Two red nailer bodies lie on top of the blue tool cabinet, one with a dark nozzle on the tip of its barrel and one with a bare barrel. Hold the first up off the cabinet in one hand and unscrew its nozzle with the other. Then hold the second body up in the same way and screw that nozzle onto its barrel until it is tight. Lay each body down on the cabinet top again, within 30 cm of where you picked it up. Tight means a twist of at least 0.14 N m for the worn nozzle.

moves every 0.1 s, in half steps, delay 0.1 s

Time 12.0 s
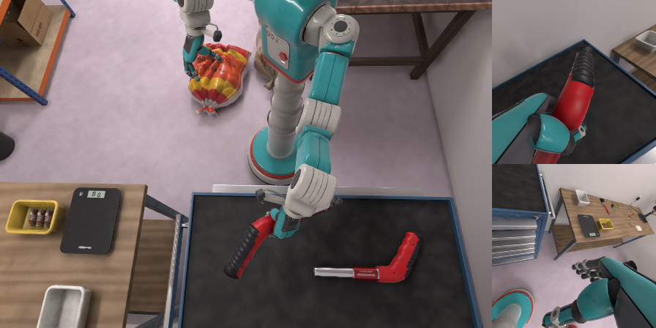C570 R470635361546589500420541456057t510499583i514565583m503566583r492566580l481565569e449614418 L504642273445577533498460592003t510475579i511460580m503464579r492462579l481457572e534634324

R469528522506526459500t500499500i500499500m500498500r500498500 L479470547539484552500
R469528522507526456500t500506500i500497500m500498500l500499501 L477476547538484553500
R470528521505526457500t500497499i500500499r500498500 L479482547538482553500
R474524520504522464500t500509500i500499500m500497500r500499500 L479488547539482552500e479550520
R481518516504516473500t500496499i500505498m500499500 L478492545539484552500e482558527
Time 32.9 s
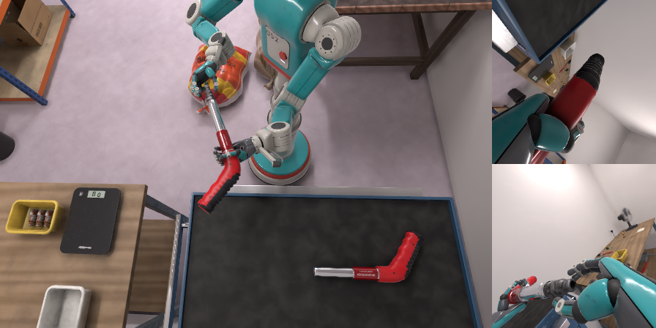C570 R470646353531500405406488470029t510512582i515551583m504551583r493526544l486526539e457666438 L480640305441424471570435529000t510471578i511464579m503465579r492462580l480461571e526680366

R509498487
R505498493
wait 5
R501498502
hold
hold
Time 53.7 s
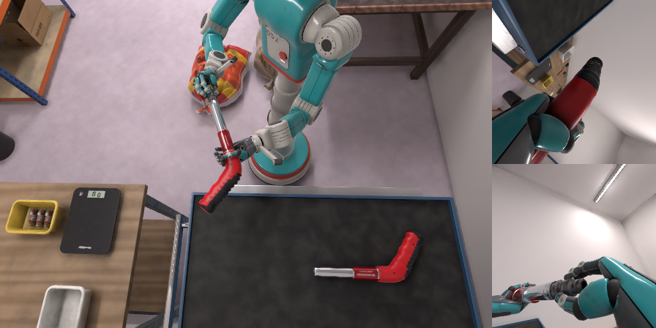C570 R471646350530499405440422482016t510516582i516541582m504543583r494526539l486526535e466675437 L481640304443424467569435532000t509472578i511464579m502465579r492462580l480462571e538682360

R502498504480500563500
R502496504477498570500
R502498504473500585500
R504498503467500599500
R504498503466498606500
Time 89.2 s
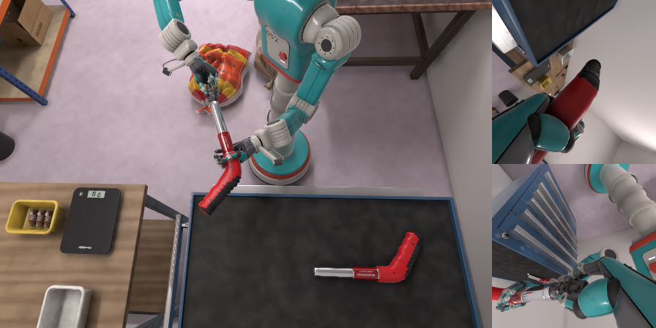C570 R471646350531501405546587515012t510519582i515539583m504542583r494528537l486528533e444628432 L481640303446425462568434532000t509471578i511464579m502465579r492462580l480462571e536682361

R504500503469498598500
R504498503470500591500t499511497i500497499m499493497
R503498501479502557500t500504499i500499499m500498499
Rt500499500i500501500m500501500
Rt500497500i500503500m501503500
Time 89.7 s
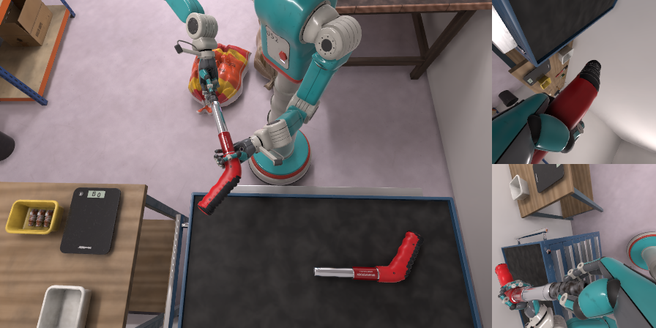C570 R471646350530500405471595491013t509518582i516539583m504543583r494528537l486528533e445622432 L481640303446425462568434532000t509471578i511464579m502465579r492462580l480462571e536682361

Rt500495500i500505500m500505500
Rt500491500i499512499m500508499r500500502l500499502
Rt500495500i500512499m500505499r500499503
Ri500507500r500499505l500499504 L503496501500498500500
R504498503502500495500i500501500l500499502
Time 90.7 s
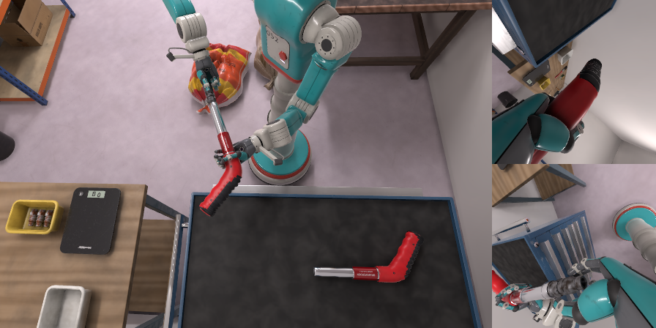C570 R471647350530501405511599505031t510511582i516551582m505551582r494526543l485526539e445621433 L481640303446425462568434533000t509471578i511464579m502465579r492462580l480462571e535682361

R505498502533500396500
R506498504534500394500
R505498502533500392500l501500501
R504498503533500392500
R504498503533500392500
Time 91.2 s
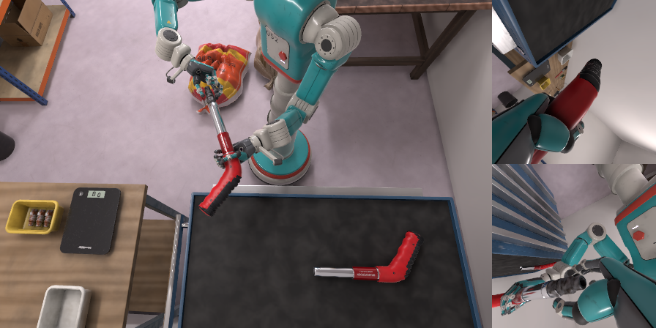C570 R471646350530500405589535528030t510511582i516551583m505551582r494526543l486526539e445639430 L481640303446425462568434533000t509471578i511464579m502465579r492462580l480462571e535682361

R504498503534500394500
R504498503534500394500
R504498503532500394500
R503500501532500394500
R503500501534500394500
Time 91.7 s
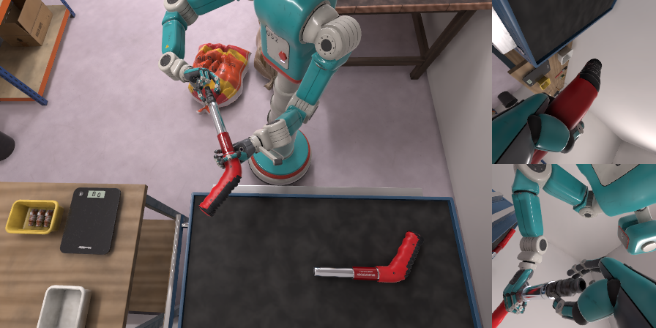C570 R471646350530500405580446525030t510511582i516551583m505551582r494526543l486526540e448650430 L481640303446425462568434533000t509471578i511464579m502465579r492462580l480462571e535682361

R504498503534500394500e522544513
R504498503534500394500
R501498502534500394500
R501498502530500400500
R503500501528500412500
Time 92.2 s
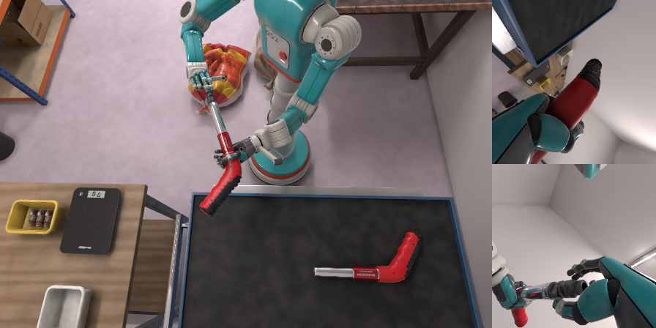C570 R471646350530500405498400499030t510511582i516551583m505551582r494526543l486526540e455663435 L481640303446425462568434533000t509471578i511464579m502465579r492462580l480462571e536682361

R503500501525502420500e569566504
R504498503520500432500e563554500
R504496504515498445500e520516499
R504496503514500453500
R500500500517500453500
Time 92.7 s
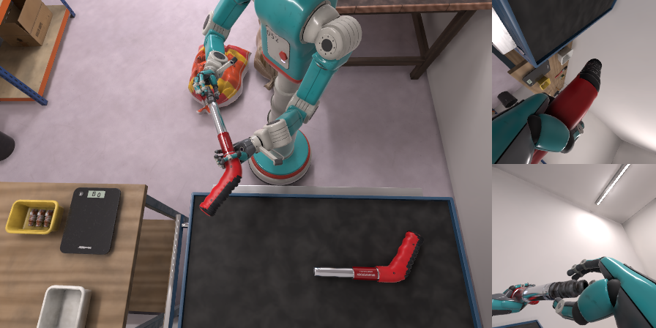C570 R472646350531499405436426480030t510511582i516551583m505551582r494526543l486526540e468676437 L481640303446425462568434533000t509471578i511464579m502465579r492462580l480462571e535682361

R498500501519500448500
R499498503523500426500
R503500501527500415500
R505502502521500443500
hold
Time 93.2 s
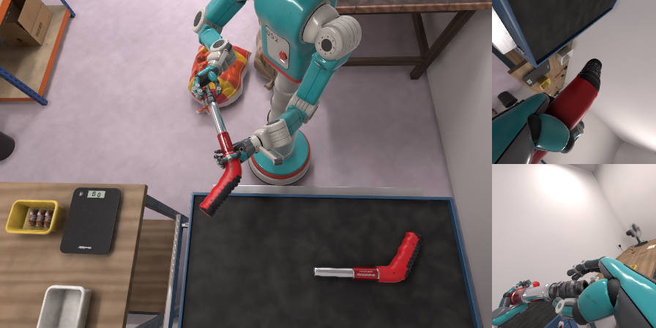C570 R471646350530499405407478471030t510511582i516551583m505551582r494526543l486526540e461671434 L481640303446425462568434533000t509471578i511464579m502465579r492462580l480462571e535682361

R501500502
hold
Rt500504501i500494500m500496501
hold
Rt500505500i500493499m500495500
Rt500506500i500493500m500494500
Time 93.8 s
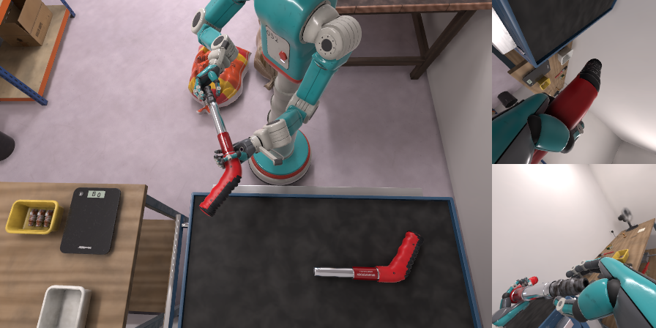C570 R471646350530500405405487470024t510513582i516546583m505548583r494526543l486526540e461671433 L481640303446425462568434533000t509471578i511464579m502465579r492462580l480462571e535682361

Rt500506500i500494500m500494500
Rt500503500i500494500m500496500
Rt500505499i500498499m499498499
Rt501511497i499496498m499496498r500500499l500500499
Rt501517494i499494497m499494497r500500498l500500498
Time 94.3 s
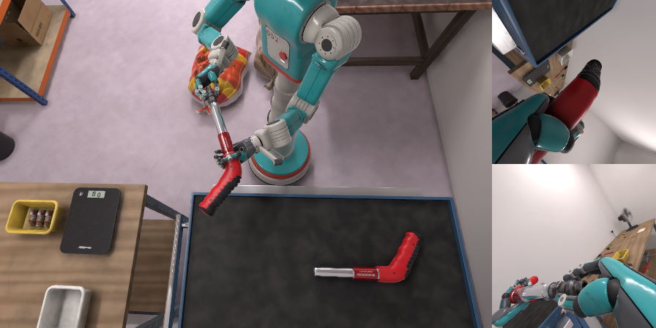C570 R471646350530500405405487470016t510516583i516540583m504544583r494526543l486526540e461671434 L481640303446425462568434533000t509471578i511464579m502465579r492462580l480462571e536682361

Rt501511497i499495498m500495498
R502498504497500508500t500509497r500500498l500500498
R501498502485500546500m500494498r500500498
R501498502474500578500l500500498
R504500503477498574500
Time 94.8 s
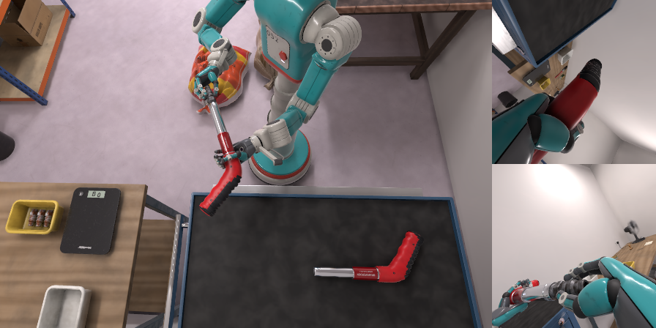C570 R471646350530500405410466472014t511518582i516540583m504544583r494526540l486526537e461671435 L481640303446425462568434533000t509471578i511464579m502465579r492462580l480462571e535682361

R504500503483498555500t499510497r500500498
R504498503485500546500e534526501
R502498504484500544500t498509498m501495498l500501499e545534496
R501500502486502543500e526518494
R500502500488502544500
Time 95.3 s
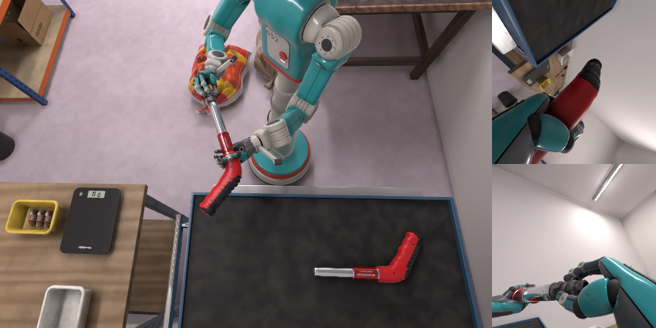C570 R471646350531499405438424481014t510518582i516540582m504544583r494526538l486526535e469677437 L481640303446425462568434533000t509471578i511464579m502465579r492462580l480462571e535682361

R501498502487500547500
R502498504486498547500
R504498504483498547500
R504498503479500564500
R504496503471500586500
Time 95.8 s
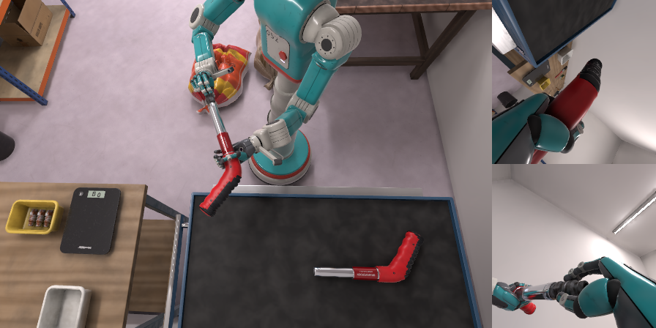C570 R471647350530500405476403492014t509518582i516539582m505544583r494526538l486527535e460669436 L481640303446425462568434533000t509471578i511464579m502465579r492462580l480462571e536682361

R503498501468500601500
R503498501467500604500
R502498504467500604500t500510497i499497499r499501500l500501499 L503498501500502500500
R504498503467500604500
R504498503467500604500
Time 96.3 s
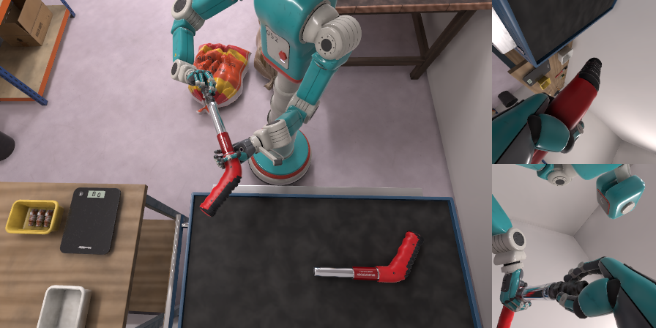C570 R471646350530500405561423519014t509518582i516539582m505544583r493527538l486527534e450656431 L481640303446425462568434532000t509471578i511464579m502465579r492462580l480462571e536682361

R504498503469500603500
R501498502469500603500 L502496504
R503498501467500604500
R504498503467500604500e488446499
R504498503466500602500
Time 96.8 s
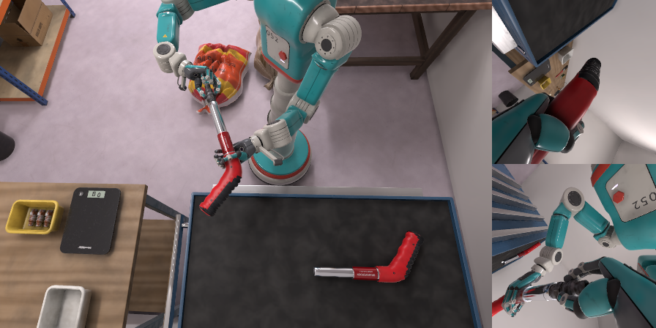C570 R471646350530500405595512530013t509518582i515539582m505544583r493527538l486528534e446643430 L481640303445425462568434532000t509471578i511464579m502465579r492462580l480462571e536682361

R503498501468500601500
R503498501469500603500t502509497r500501499
R503498501469500603500
R501498502467500604500
R503500501468500601500t501511497i499496499m499493497
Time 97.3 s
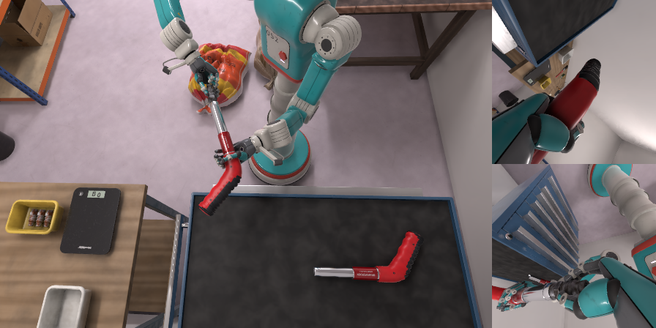C570 R471646350530500405543589514013t510519582i515540582m505544583r493528537l486528534e444629432 L481640303445425462568434532000t509471578i511464579m502465579r492462580l480462571e536682361

R504500503470498597500t501512497i499495499
R504500503470498597500t501513496i499494498m499492497
R503500501467500599500
R502496499472500574500e498510483
R503494501485500537500i499495498 L501498502500498500500
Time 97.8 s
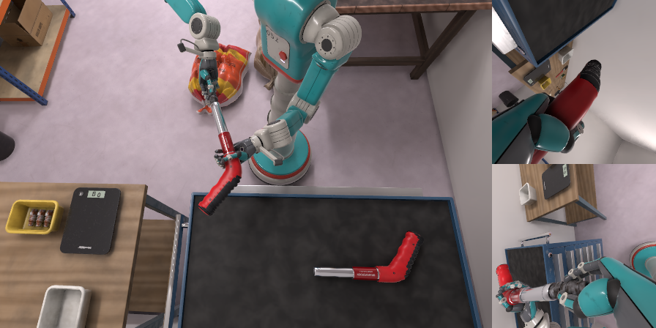C570 R471647350531500405454588485012t510519582i515539582m504544583r493528537l486528534e445623430 L481640303445425463568434532000t509471578i511464579m502465579r492462580l480462571e536682361

Rt500510497i500496499m500493497
Rt500508498i500497499m500494498 L501496502
hold
hold
R502500504
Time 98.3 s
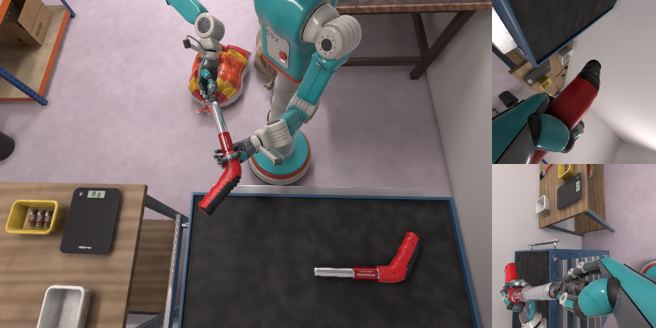C570 R471646350530500405450585484013t510519582i516539582m504544583r493528537l486528534e445623430 L481640303445425462568434532000t509471578i511464579m502465579r492462580l480462571e536682361

R499500507
R499498512
R500498513
R499498512t501509497m500493497
R499500512t501510497
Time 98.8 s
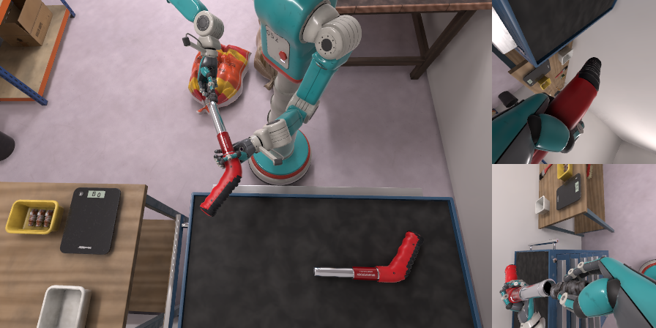C570 R471646352530500405450585484013t509519582i516539582m504544583r493528537l486528534e445623432 L481640303445425462568434532000t509471578i511464579m502465579r492462580l480462571e536682361

R499500512 L503498501
R498498510i499496499
R500498509
Rt501510497
R502500504t501511497m500492497
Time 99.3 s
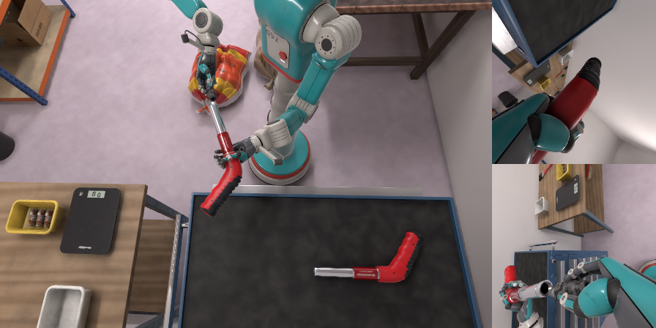C570 R470646354530500405450585484012t509519582i516539583m504544583r493528537l486528534e445623435 L481640303446425462568434533000t509471578i511464579m502465579r492462580l480462571e536682361

hold
hold
Rt501512496i499496498
hold
hold
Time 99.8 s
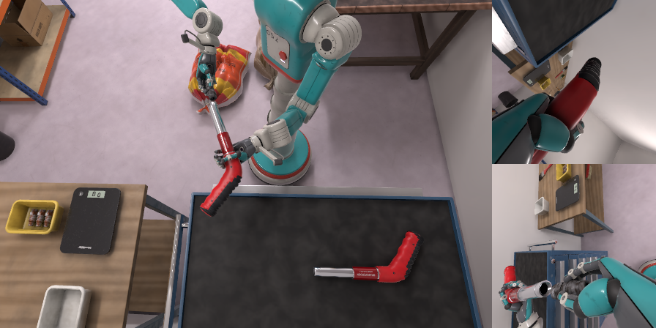C570 R470646354530500405450585484012t509519582i515539582m504544583r493528537l486528534e445623436 L481640303446425462568434533000t509471578i511464579m502465579r492462580l480462571e536682361

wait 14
Rt502512496i499496499m499491496
hold
hold
hold
L505496493
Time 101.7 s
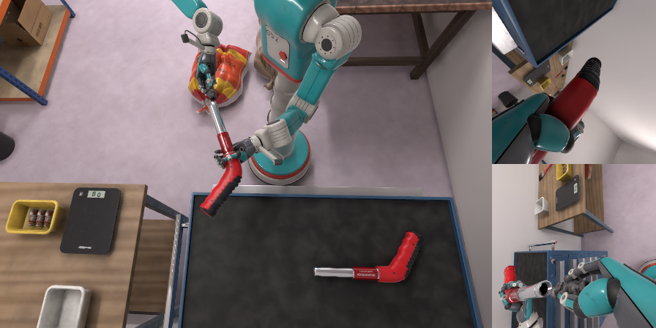C570 R470646354530500405450585484012t510520582i515539582m503544582r493528537l486528534e445623436 L481640303446425462568434533000t509471578i511464579m502465579r492462580l480462571e536682361

L508494480
L514492462495502494500
L520490450487504484500
L521488456479506466500
L518486469471506452500
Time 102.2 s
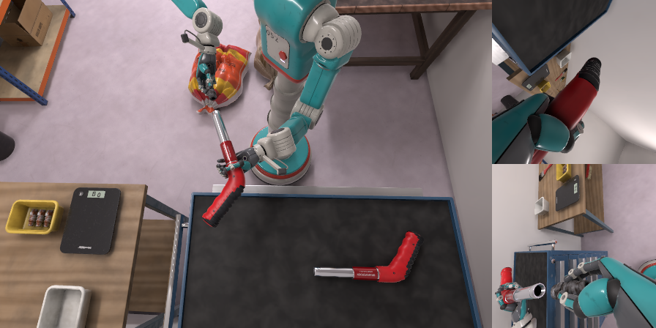C570 R470646355530500405450585484012t510520582i515539582m503544582r493528537l486528534e445623436 L483639295441427466565432534000t509471578i511464579m502465579r492462580l480462571e539679353

L513488478466508445500
L512492479465508444500
L510496479464508442500
L510496479465510444500
L509498482465510444500
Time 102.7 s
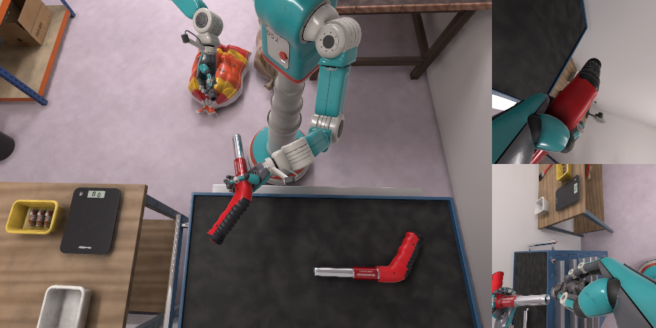C570 R470646354530500405450585484012t510520582i515539582m503544582r493528537l486528534e445623436 L486638288408461491528421555000t509471578i511464579m502465579r492462580l480462571e551667335

L509500482465508444500
L509502482465508444500
Rt500511496m501491496 L507504483465508444500
L507504483465508444500
L505506484464508442500
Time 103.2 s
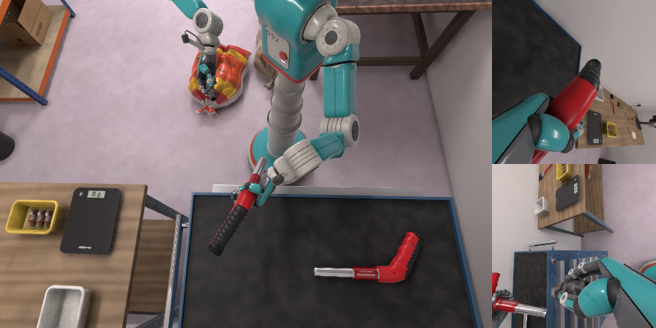C570 R470646354530500405450585484012t509519582i515539582m504544582r493528537l486528534e445623436 L488641282401511504496437577000t509471578i511464579m502465579r492462580l480462571e553655327

L505508484464510442500
L504510485465510444500
L504512485465508444500
Rt503512497m499492497 L504514487465508444500
L503516487465510444500
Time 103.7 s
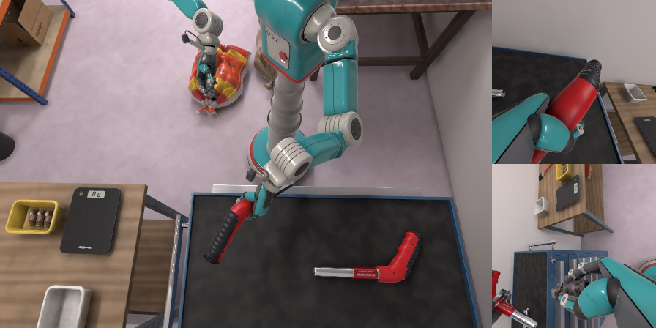C570 R470646354530500405450585484012t508519581i515538582m505544582r493528537l486528534e445623436 L489645277417556501479468592000t509471578i511464579m502465579r492462580l480462571e550648324

L503518487465510444500
L503522487463508445500
L503524487463508445500
L502528486465508444500
L503536487466508445500
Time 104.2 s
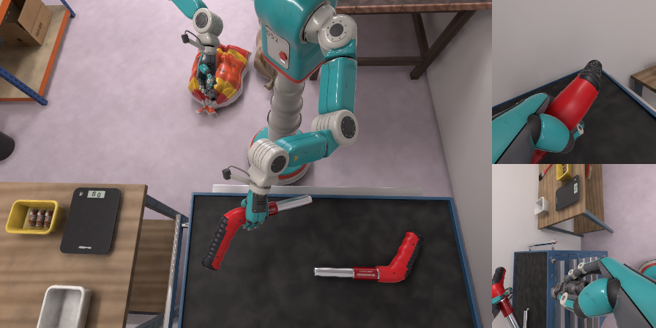C570 R470646354530500405450585484012t509519582i515538582m505544582r493528537l486528534e445623436 L490652272455587483482510598000t509472578i511464579m502465579r492462580l480462571e545645323

L500554491470508454500
L502570495478506464500
L502574499487504479500e490522507
L502568504
L502554504
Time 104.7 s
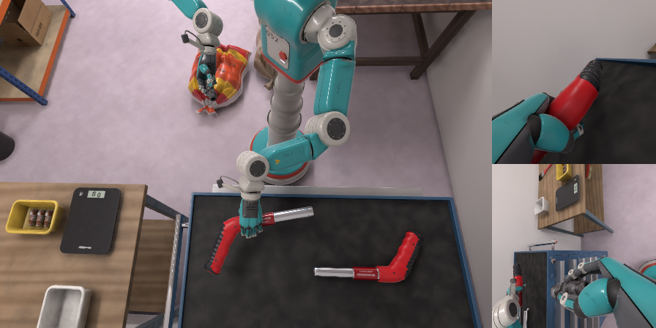C570 R470646354530500405450585484012t509519582i515538582m505544582r493528537l486528534e445624436 L491670268488592464497536593000t509472578i511464579m502465579r492462580l480462571e543650325

L502540504
L502528504
L502518504t502484492i502509497l500501500
L503508505t500494498i501503499l501500500
Lt500501500i499499500m500499500r500499500l500499500
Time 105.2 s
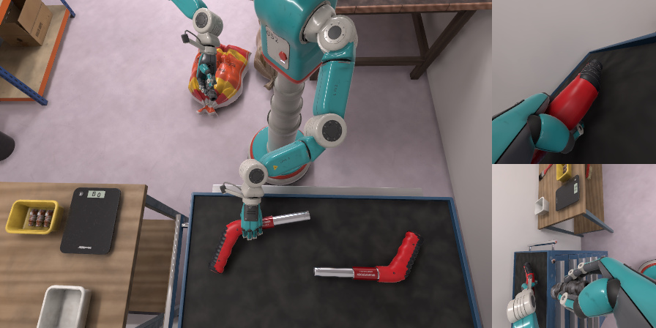C570 R470646354530500405450585484012t509519582i515538582m505544582r493528537l486528534e445623436 L491679268487592464497536593000t509472578i512464579m502465579r492462580l480462571e542653326

Rt503513496 Lt500502500i499497500m500496500r500496500l500497500
Lt500502500
Li499498500l499497500
Lt499502500i499498501m500497501r500496500l499496500
Lm500497501r500497500
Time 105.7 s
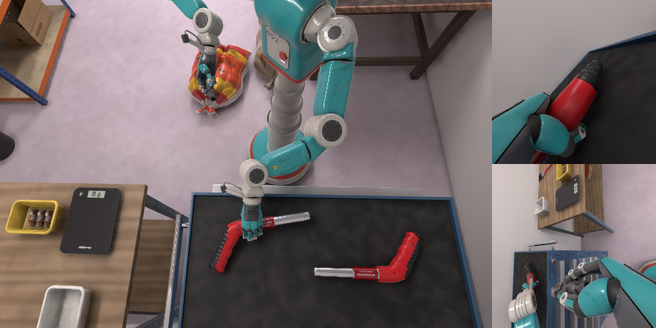C570 R470646354530500405450585484012t510519582i515538582m505544582r493528537l486528534e445624436 L491679268487592464496536593005t510476579i511460579m502462579r492458580l480459571e542653326

L500496504t499507502i500493502m500493502r500492500l499491501
L500490504t500514503i500487502m500490502r500492500l501491501
L502484504t500515503i502487502m500492502r500494500
L504486503t501526501i501482501m500485502r500488500l500489499
Lt501524498i503491500m500487501l501491499
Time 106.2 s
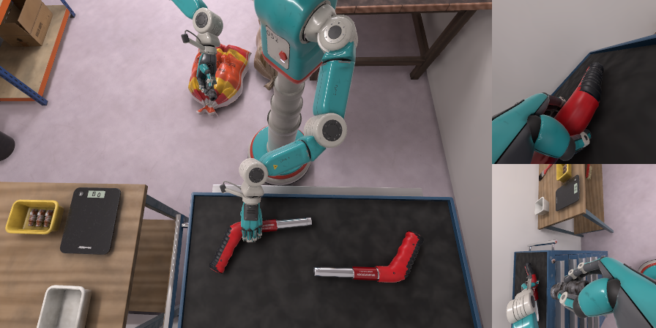C570 R470646354530500405450585484012t510520582i515538582m505544582r493528537l486528534e445624436 L491677269487592464497536593028t509487581i511447582m502451582r491448580l480448572e542652326

Lt502520497i502496500r500492500l502494499
Ll502498499
Ll501498499
hold
Lt500509498l500499500
Rt501512496i500497499m499491496 Lt500508498
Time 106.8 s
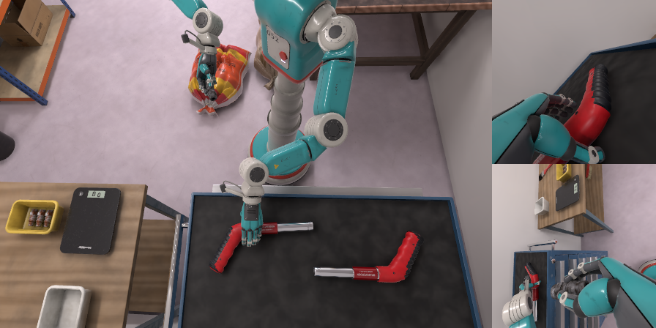C570 R470646354530500405450585484012t510520582i515538582m505544582r493528537l486528534e445624436 L491676268487592464496536593055t510503581i514438583m502438583r491438580l482437570e542652326

Lt500507498
hold
L500502504i500499500m501499500r500499500l500499500
L500490504
L502474504i500497500m500497500r500497500l500498499
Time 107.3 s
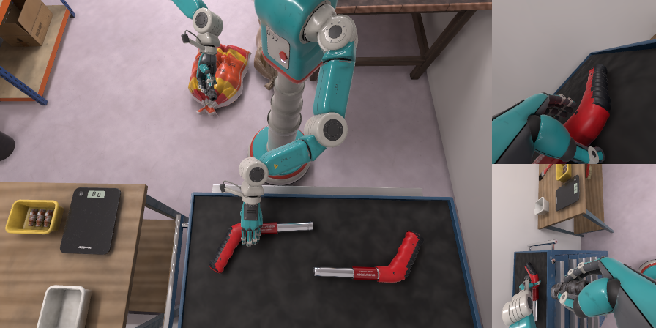C570 R470646354530500405450585484012t510520582i516539582m504544582r493528537l486528534e445624436 L491676268487592464497536593057t510505581i514438583m503438583r491437580l482437571e542652326

L510452502t500499501
L523438497t500495502
L548448489499500498500t500494502
L573466481498500496500
L589480476498500496500
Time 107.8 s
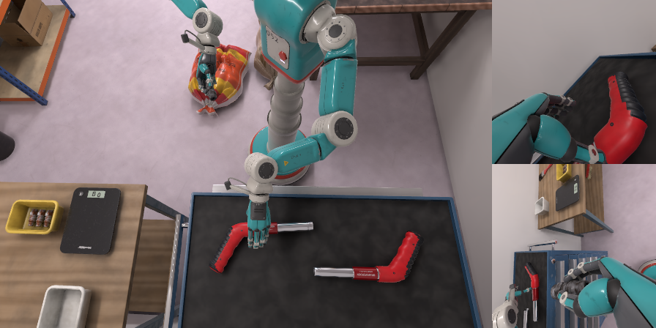C570 R470646354530500405450585484012t510520582i516539582m504544582r493528537l486528534e445624436 L498665266488592463497536593060t510505582i514435583m502435583r491435580l482436570e547648324

L595488475500500496500e564482499
L598492473499500494500e564478504
L600494472e562476507
L601496474498502496500
Rt500512496 L601498474499502494500
